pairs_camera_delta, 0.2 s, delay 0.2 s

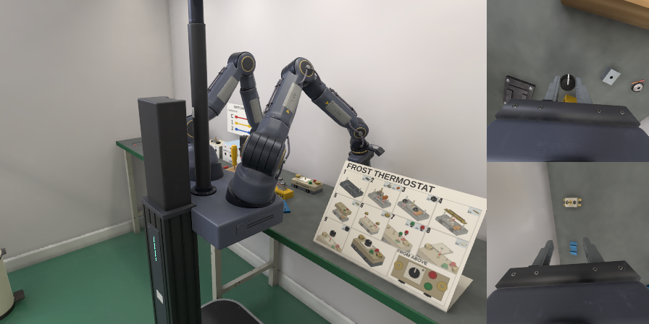R 491 59 1315, 28 83 48, -71 52 -47, 58. L 72 86 1511, 0 95 31, 52 -27 81, 29. Base. Camera 612, 0 -95 -31

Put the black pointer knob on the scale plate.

R: position x=+0 y=+0 z=+0 | L: position x=+41 y=-43 z=+1 rotation rx=+0.0 ry=+27.0 rz=+9.0 grip=-8 | base forward=+0 left=+0 turn_left=+0.0
